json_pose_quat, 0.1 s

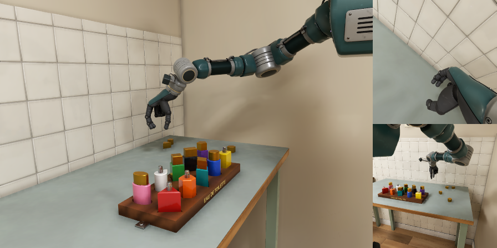R 655 -48 131, 0 0 -100, 100 8 0, 42, tips 15 18 124, 24 76 126, 6 75 125, -10 40 66, -22 39 59. Base. Camera 84 750 316, 49 -85 -18, -87 -49 -3
{"arm": {"position": [0.655, -0.048, 0.131], "rotation": [0.001, 0.679, 0.734, -0.001], "gripper": 0.042, "thumb": [0.015, 0.018, 0.124], "index": [0.024, 0.076, 0.126], "middle": [0.006, 0.075, 0.125], "ring": [-0.010, 0.040, 0.066], "little": [-0.022, 0.039, 0.059]}, "base": [0.000, 0.000, 0.000]}

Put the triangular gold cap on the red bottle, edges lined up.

{"arm": {"position": [0.679, -0.097, 0.131], "rotation": [0.002, 0.749, 0.663, -0.006], "thumb": [0.015, 0.019, 0.124], "ring": [-0.010, 0.040, 0.065], "little": [-0.021, 0.039, 0.059]}}
